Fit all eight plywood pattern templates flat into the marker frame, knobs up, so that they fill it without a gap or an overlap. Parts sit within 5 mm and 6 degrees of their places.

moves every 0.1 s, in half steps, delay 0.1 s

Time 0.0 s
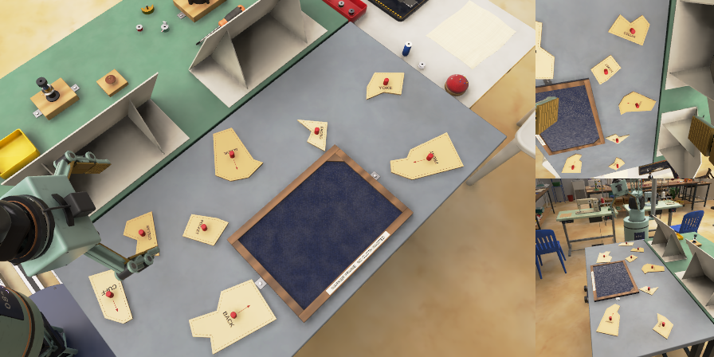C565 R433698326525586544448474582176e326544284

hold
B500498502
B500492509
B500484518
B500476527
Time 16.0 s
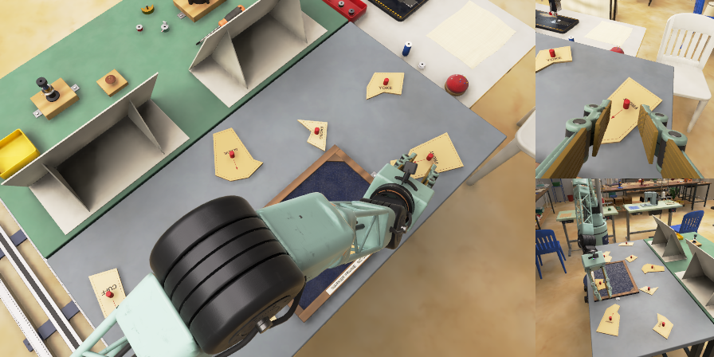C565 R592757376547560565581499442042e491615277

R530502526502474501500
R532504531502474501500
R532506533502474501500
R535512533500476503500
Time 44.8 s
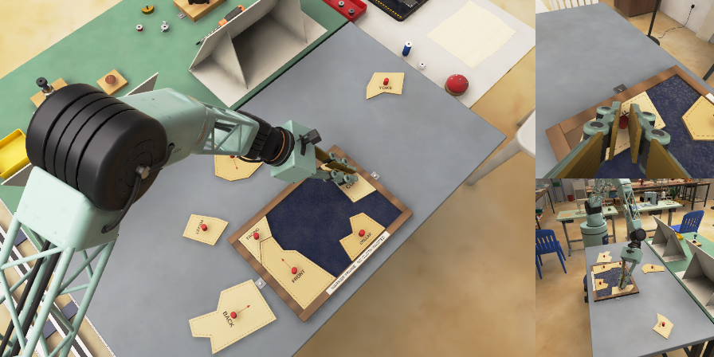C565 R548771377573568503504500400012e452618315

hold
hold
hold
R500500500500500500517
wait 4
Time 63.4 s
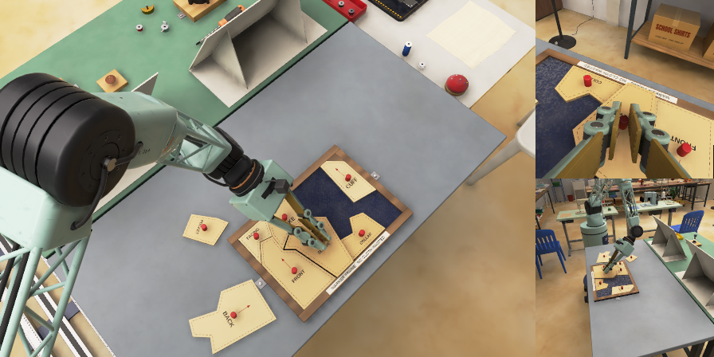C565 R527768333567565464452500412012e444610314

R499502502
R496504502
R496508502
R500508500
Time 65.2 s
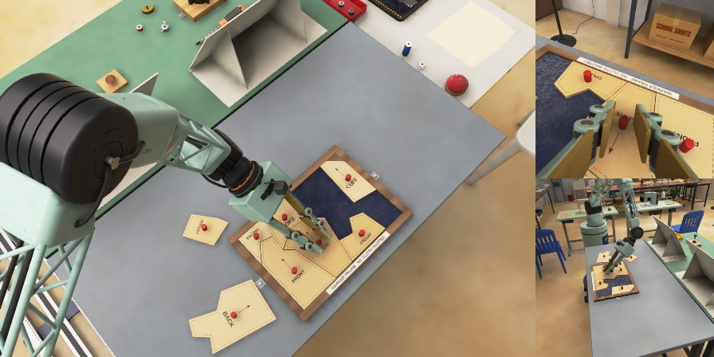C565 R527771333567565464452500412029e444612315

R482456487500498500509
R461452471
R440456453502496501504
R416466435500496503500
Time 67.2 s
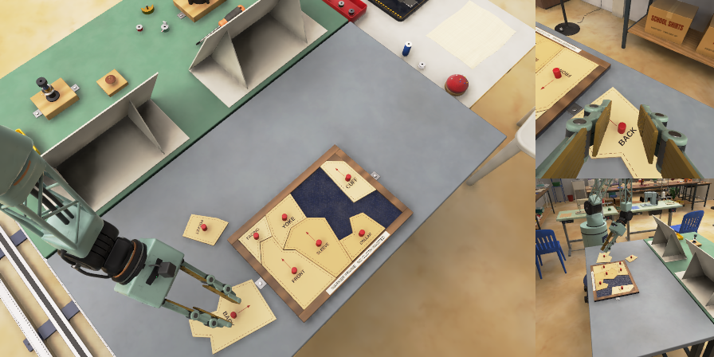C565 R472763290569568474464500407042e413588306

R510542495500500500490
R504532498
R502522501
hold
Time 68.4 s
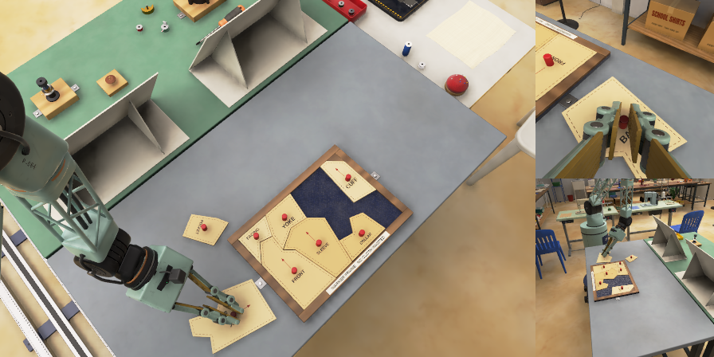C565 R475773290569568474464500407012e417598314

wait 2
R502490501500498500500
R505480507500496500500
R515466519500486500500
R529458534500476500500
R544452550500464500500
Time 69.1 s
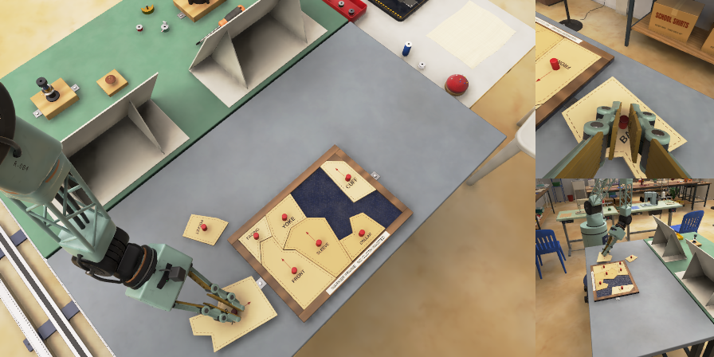C565 R476770291570568477468500405012e417594311

R556456563501454498500
R564468575501448498500
R565478578503444497500
R565488578504442498500
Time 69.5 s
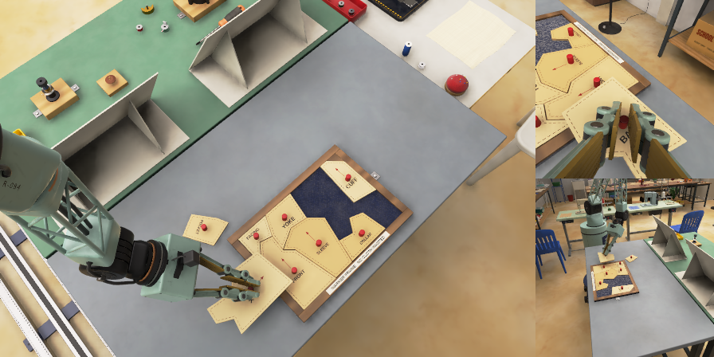C565 R487761304573569497497498400012e423585299

R563496577506442500500
R563498574504444501500
R560500574504444501500
R560498571504444501500
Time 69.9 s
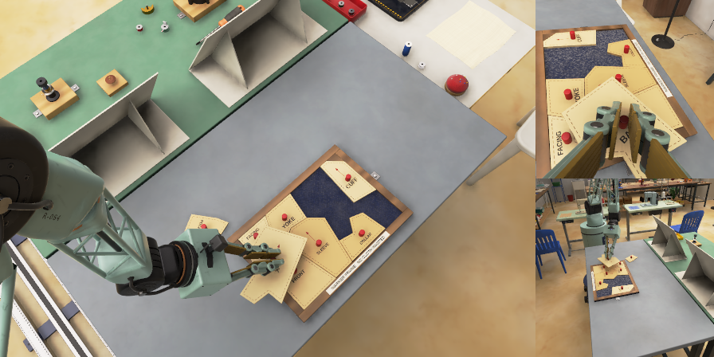C565 R500759320569568524535498406012e437584291

R558500570504446501500
R557500566506448502500
R555500564506450502500
R552504559505452504500
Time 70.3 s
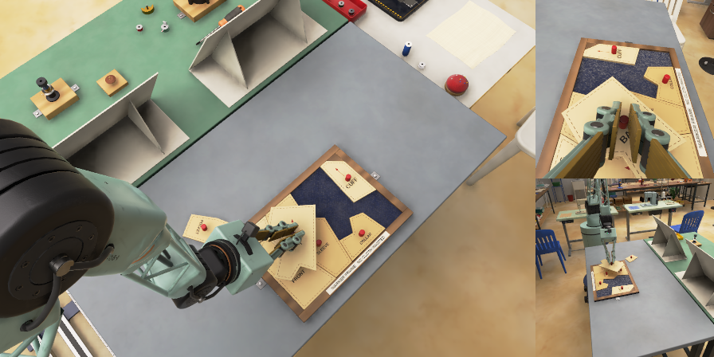C565 R512759335556568547566498425012e453585281

R549506556503454503500
R546508554503456503500
R544512552503458503500
R544518550504460501500
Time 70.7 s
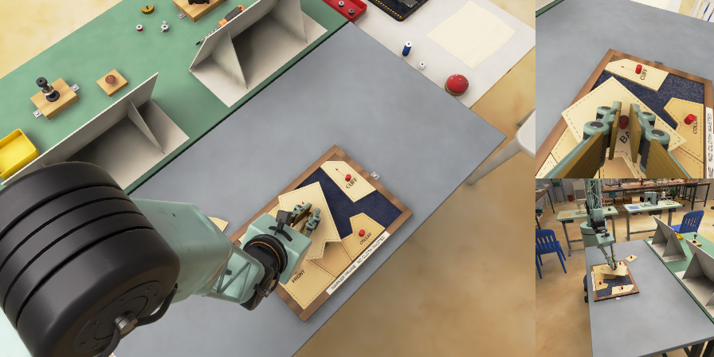C565 R523760347538569562586499449012e467589273

R543522548504462501500
R538528541504468501500
R531530535503474500500
R520526523503482500500
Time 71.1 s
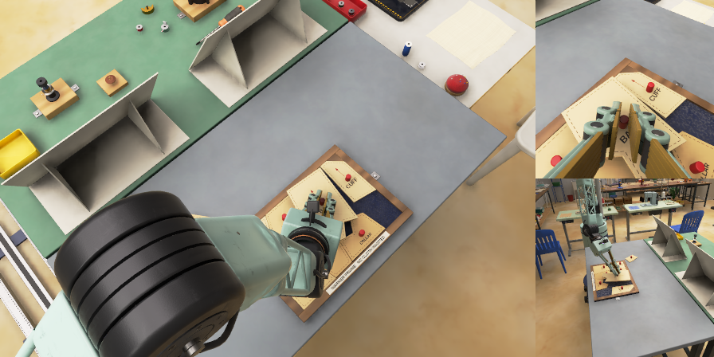C565 R532765357520569570596500473012e479597271

R509518511
hold
R500502500500500500500
hold
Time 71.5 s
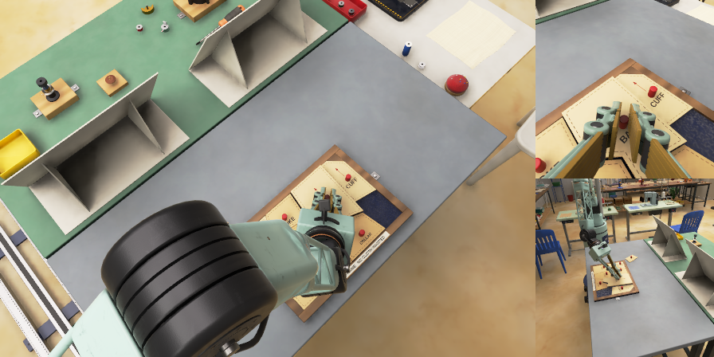C565 R534768360514568572598500481012e485603271

hold
R500504500
R500506500500502497500
R499508502
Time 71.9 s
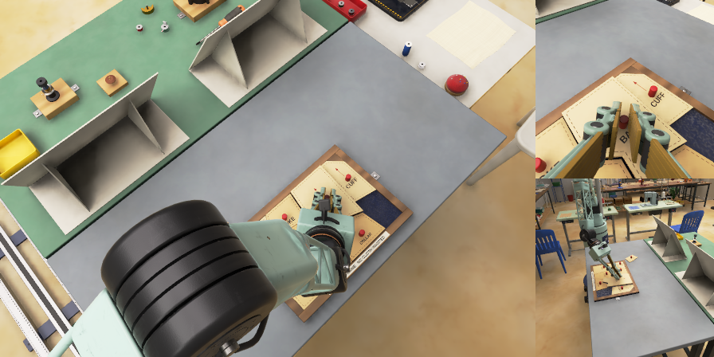C565 R534769360513568572598501481012e485603271

R499508502
R500510500
R498510499
R500508500500500500500
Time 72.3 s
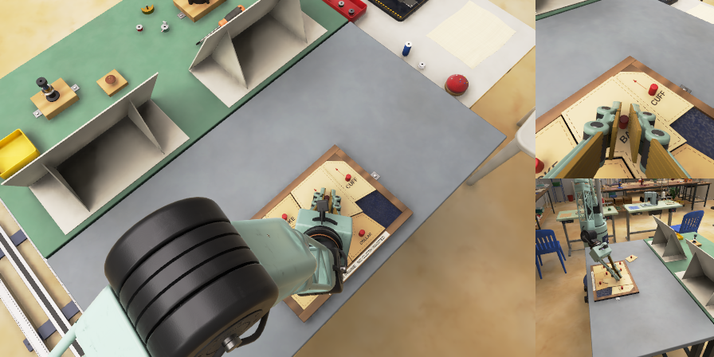C565 R534770360515568572598500480012e485604273

hold
hold
R500502500500500500517
hold
hold
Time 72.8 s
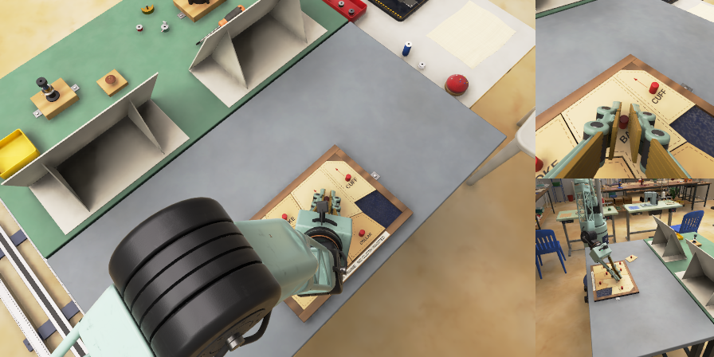C565 R534771360515568572598499480012e485605273

hold
hold
hold
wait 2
R500490500
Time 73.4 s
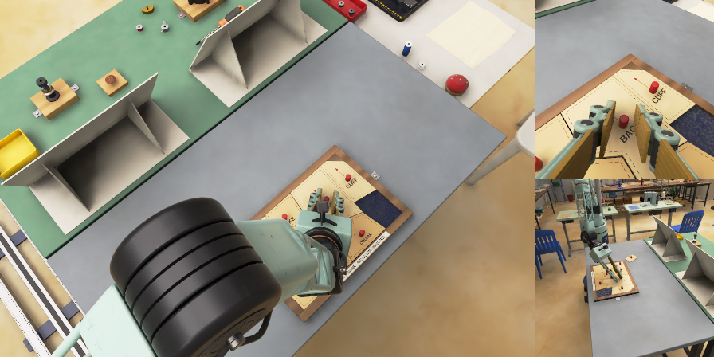C565 R534772360515568572598499480029e485605273

R498478499500500500503
R493464499500502500500
R486456498499506502509
R470450495499514502500
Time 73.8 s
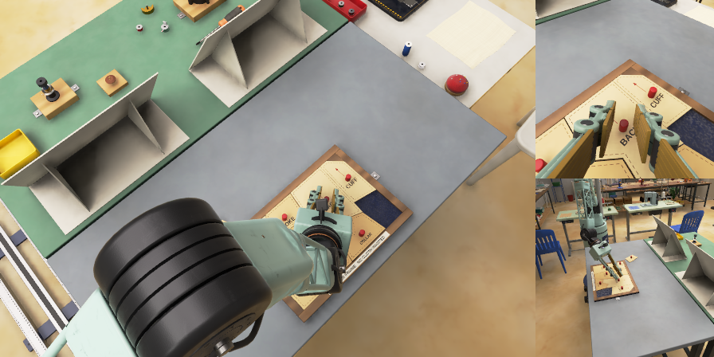C565 R533766360516568572598500479032e483602272

R454452492500522500504
R441466491498528499500
R437478490497532500500
R435486489497532500500
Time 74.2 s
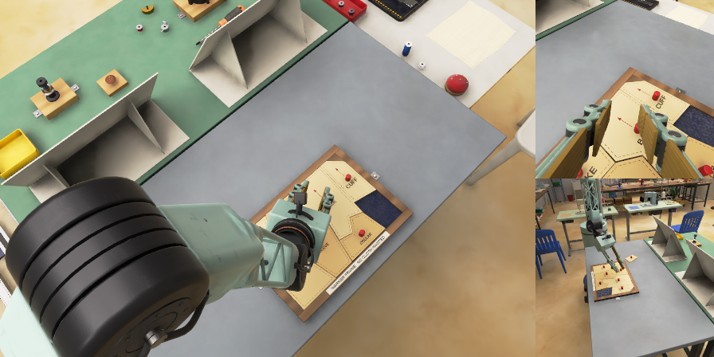C565 R524758358527568568593500464042e471591272

R434492487497532500500
R434500487497532500500
R433502489497534500500
R431502487497534500500
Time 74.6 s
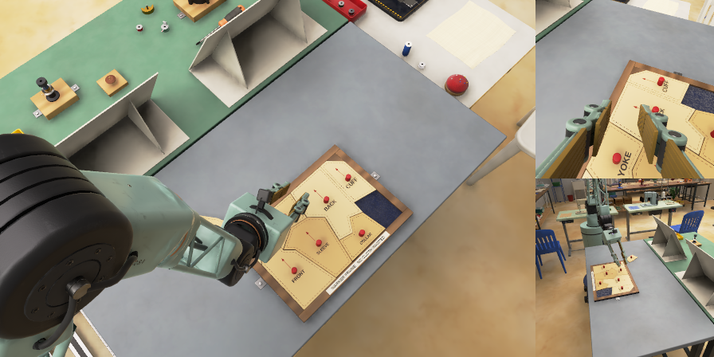C565 R510756356541568560583501444042e456585279

R425502485497536500500
R424502484497538500500
R423502485496540499500
R421502484496540499500
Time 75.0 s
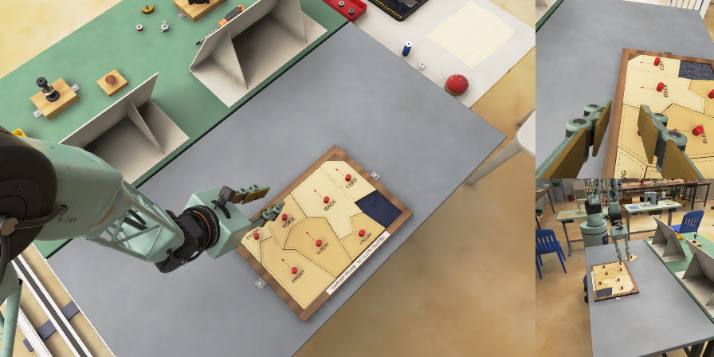C565 R495756353554569549566502425042e439583288

R418502484494540500500
R420504482496540502500
R420504485497540500500
R420506485497542500500
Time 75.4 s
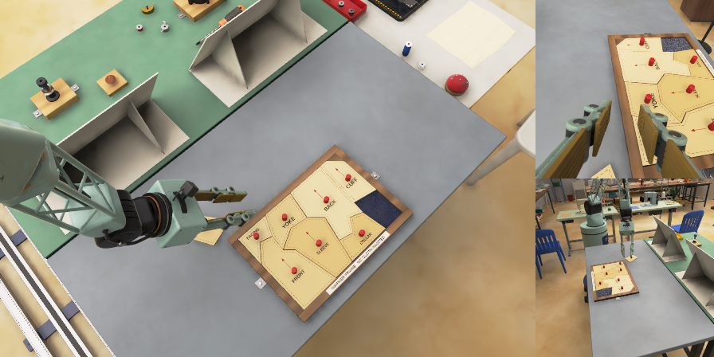C565 R478756349564570532543502410042e419582297

R415512484496542502500
R414518483496544502500
R418522484496540502500
R427524486496536502500
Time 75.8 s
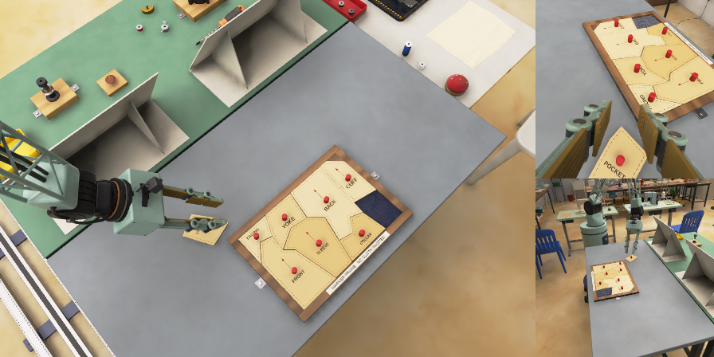C565 R461758346570571512516502401042e400584304

R447522488497526500500
R466518494497518500500
R484510497
hold
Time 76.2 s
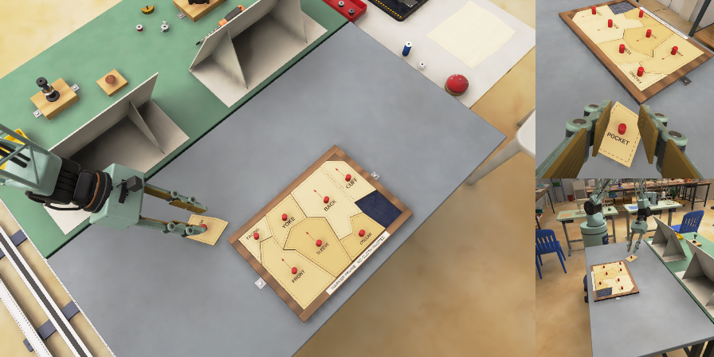C565 R451762344571570500499500400042e390589311

hold
hold
R506518500
R513536498
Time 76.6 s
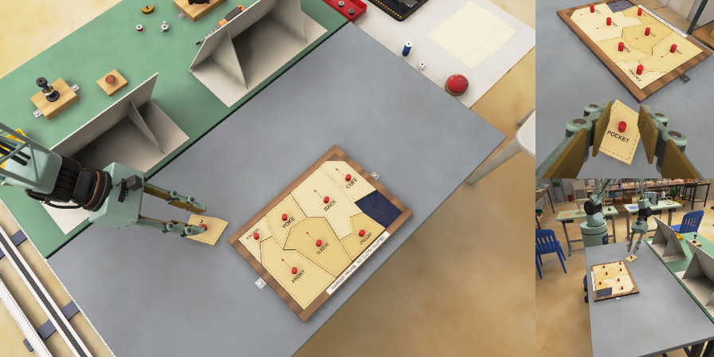C565 R451762344571571499499500400042e389589311

R514546499
R508542499502500501490
R504532501502500501500
R503522500
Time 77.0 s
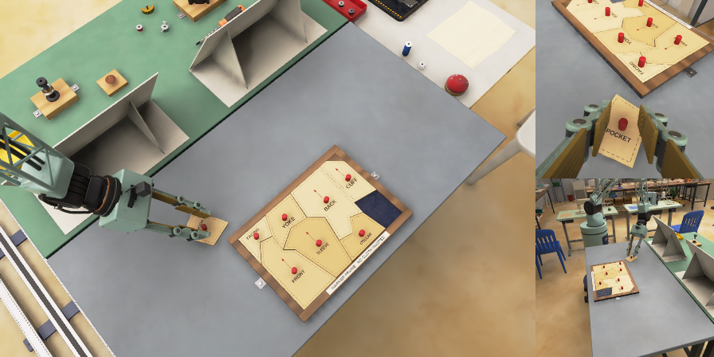C565 R454771344570571499498500400042e392596317

hold
R500502500
hold
R500500500500500500468
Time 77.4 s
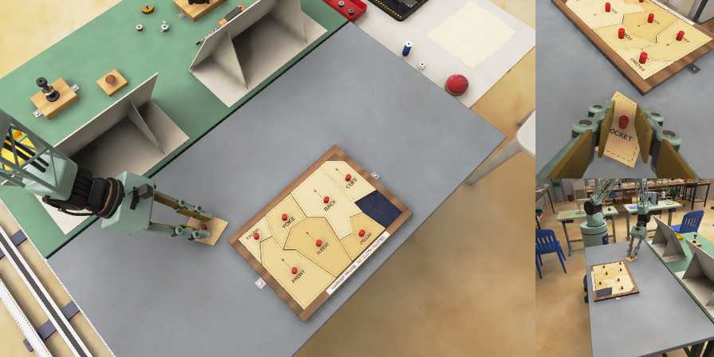C565 R454773344570571499498500400032e392598319

hold
hold
hold
hold
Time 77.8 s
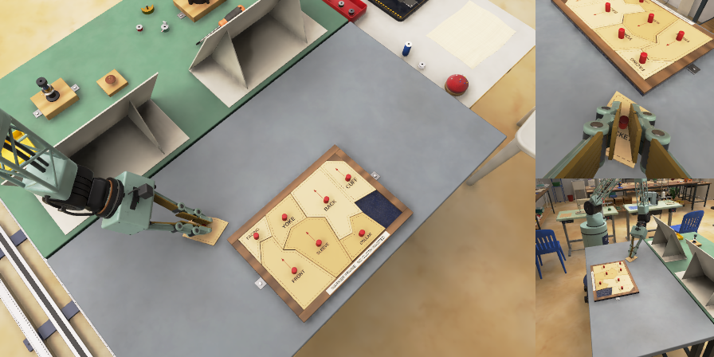C565 R454773344570571499498500400012e392598319

hold
R504490501500498500500
R510480501500494500500
R526466501500484500500
R543458506500472500500
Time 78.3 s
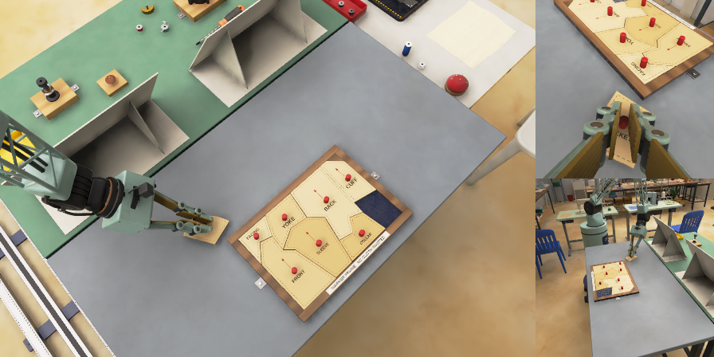C565 R455770344570571501502500400012e393596317

R559456509502464501500
R564460509502458501500
R566466507503456500500
R564476506503456500500
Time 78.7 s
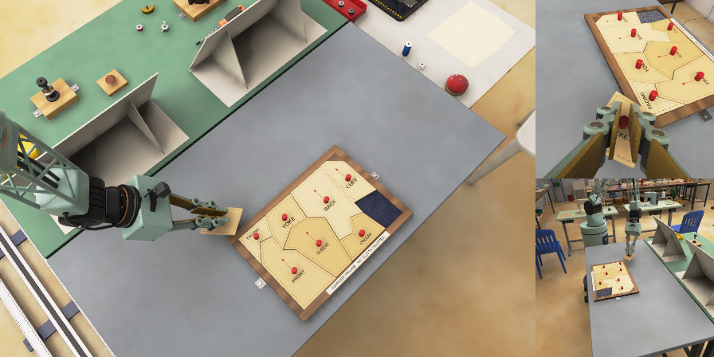C565 R468762346567572519528499404012e403587307

R563484507503458500500
R562490509501460498500
R561494506500460500500
R560500507502458501500
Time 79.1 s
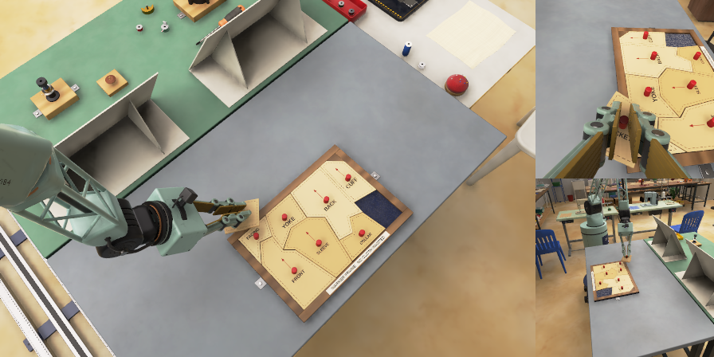C565 R480758347559571537554499416012e420582297

R562502509503458503500
R558500506504460501500
R558500506503460503500
R557500508503460503500
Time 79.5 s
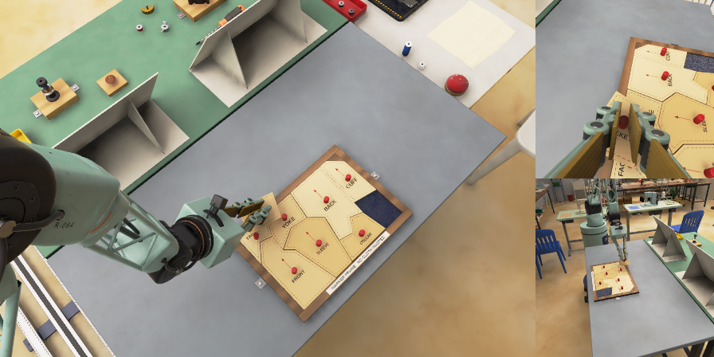C565 R493759349547571552575499434012e439582287

R557500505502460501500
R554500505503462503500
R554500505503464503500
R554500505502464501500
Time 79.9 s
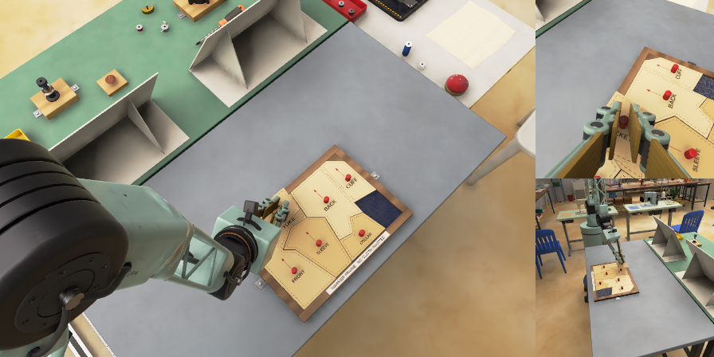C565 R504759350531572563590499456012e455584277

R553500504502466501500
R550502504502468501500
R551502505502468501500
R551500505502466501500
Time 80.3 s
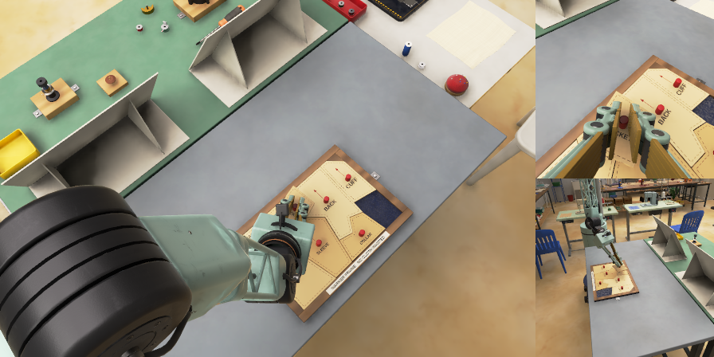C565 R515759351515572568598500479012e468587268

R550500504502466501500
R549500505503468500500
R553500507503468500500
R556500506503466500500
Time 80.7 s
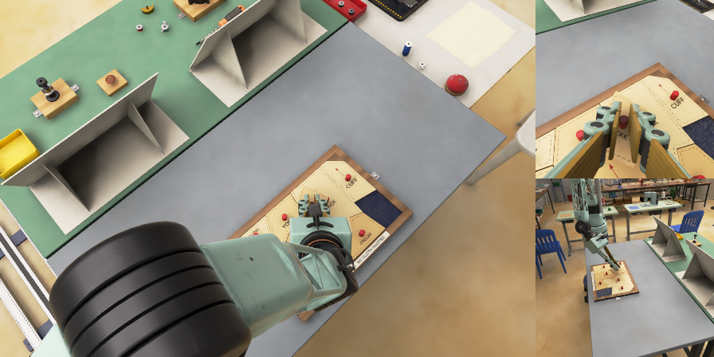C565 R525759352498572570600500503012e480593263

R558500506502462501500
R564502506503460500500
R571500507503456500500
R576502508503452500500
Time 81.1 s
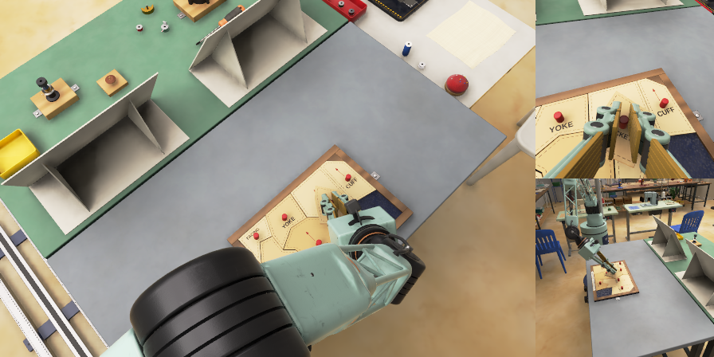C565 R538758353478572566595501531012e492603261

R573508508503452500500
R567512508503456500500
R563516507506462500500
R557518508506466500500
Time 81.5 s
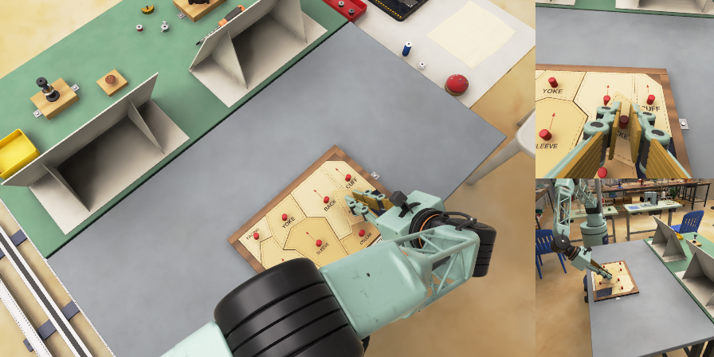C565 R553760354456572553578502562012e506624264

R553520509506468500500
R549522511504468501500
R543526509504472501500
R537528509504474501500
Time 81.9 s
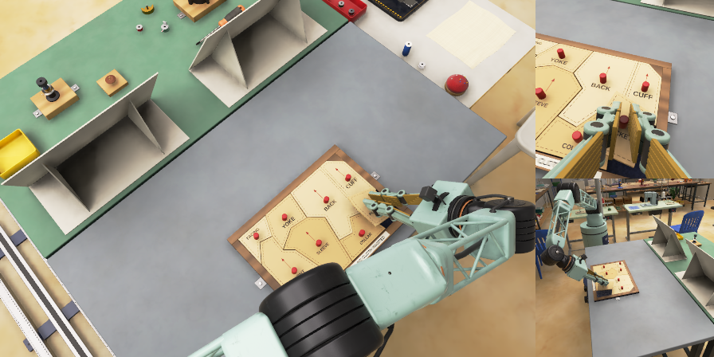C565 R565764355444572541561502579012e516648269

R526524507504482501500
R515520508504490501500
R503512505504496501500
hold
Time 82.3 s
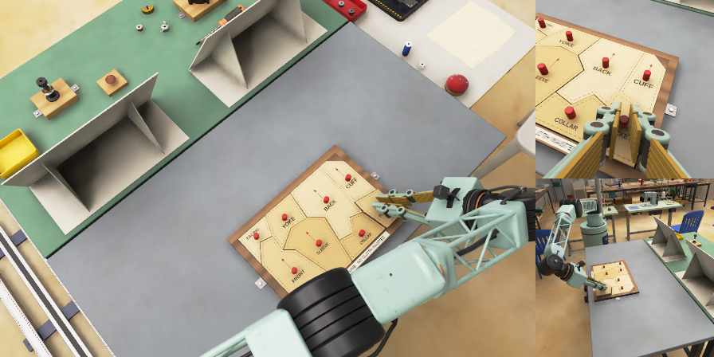C565 R570768355440572535551501586012e522670272

hold
hold
R499502502
R497506503500502500500
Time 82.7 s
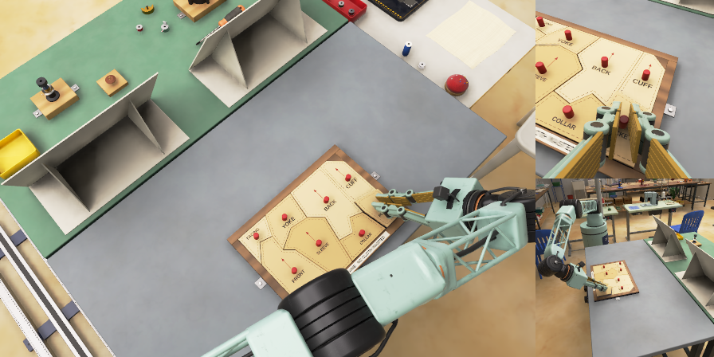C565 R570769356439571536551500586012e522671272

R500508503
R502508501
R502510501
R499510502
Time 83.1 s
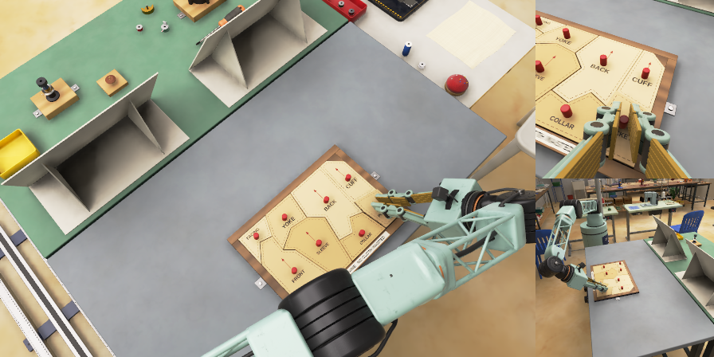C565 R570770356440571536552500586012e522672272

hold
R500502500
hold
hold
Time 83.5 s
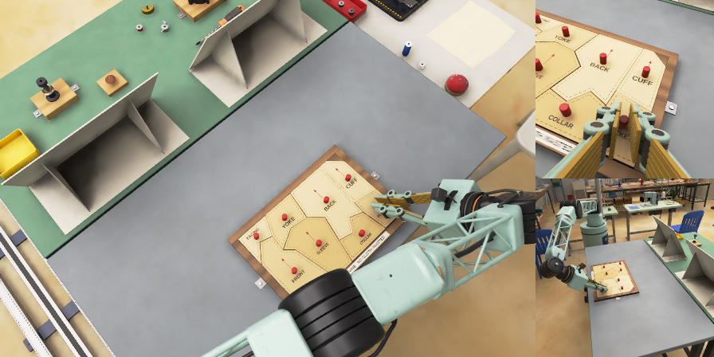C565 R569771356440571536552500586012e522672273

R500502500500500500517
hold
hold
hold
hold
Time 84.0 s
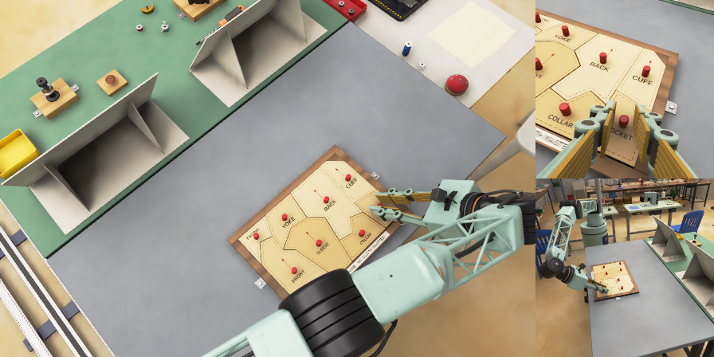C565 R569771356440571536552500586029e522672272

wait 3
R500490500
R500478500500500500506
R500458500
R500440500500500500531
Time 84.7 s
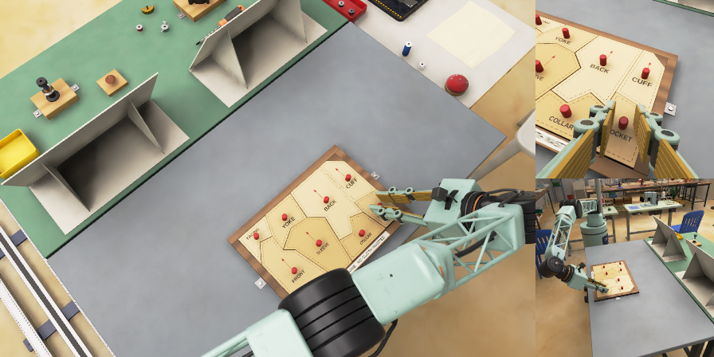C565 R569769356440571536552500586029e522671272

R500422500
R500416500498498499540
R500412500
R500412500499500502537
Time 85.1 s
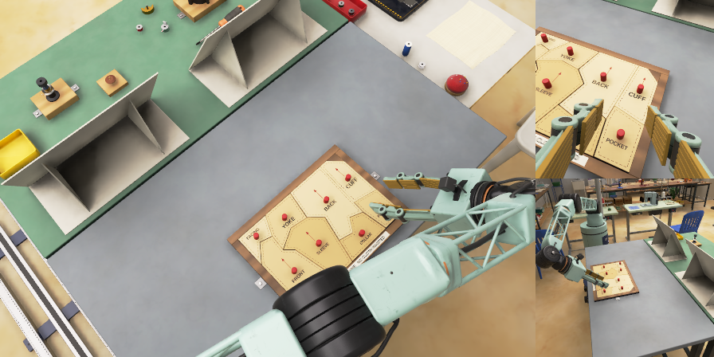C565 R570755356440572536552500586073e520662271

R501420498
R498434499500500503526
R497452500
R500470500502498501500
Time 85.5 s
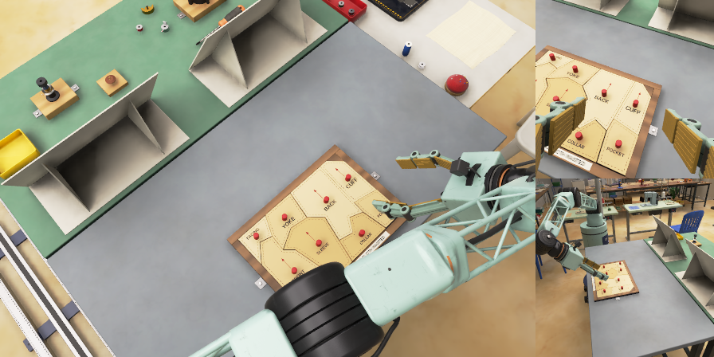C565 R570738356441572536552500585120e518654270

R502488501
hold
hold
hold
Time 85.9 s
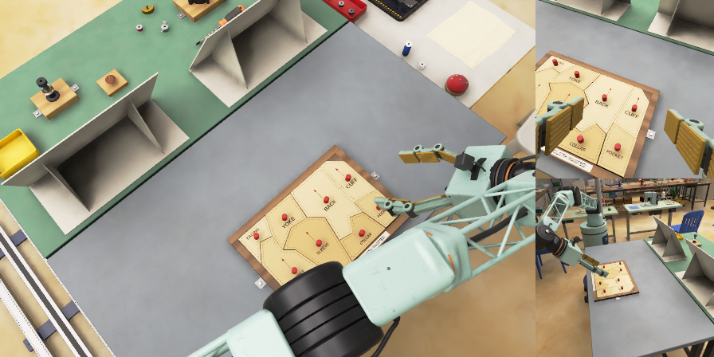C565 R569734356440572536551500586119e518653270

hold
hold
hold
hold
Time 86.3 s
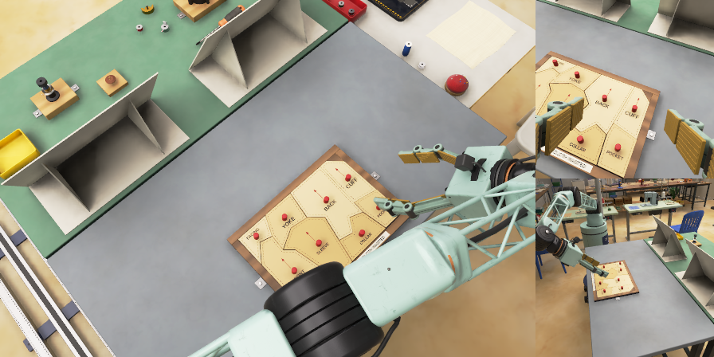C565 R569734356440571536551500586120e518654270

hold
hold
hold
hold
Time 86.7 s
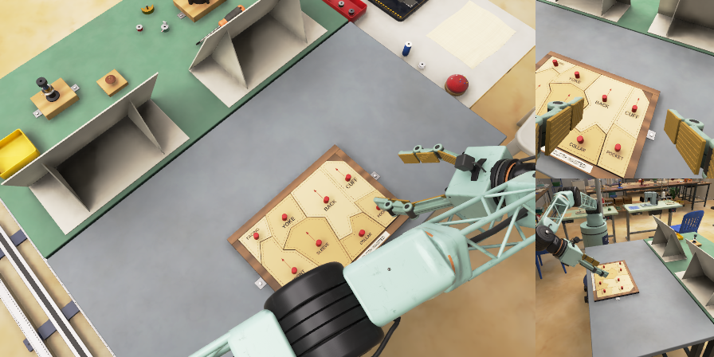C565 R569734356440571536551500586120e518654270

hold
hold
hold
hold
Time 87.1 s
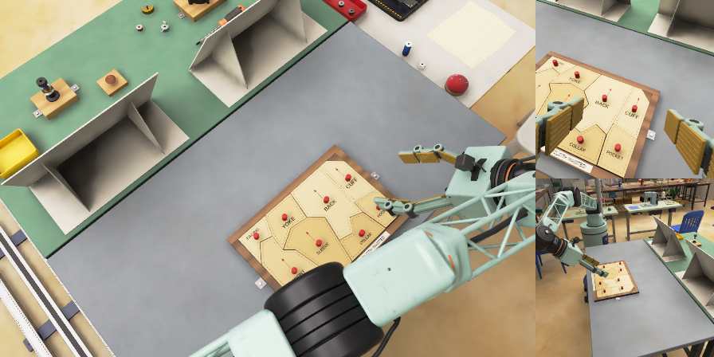C565 R569734356440571536551500586120e518654270

done
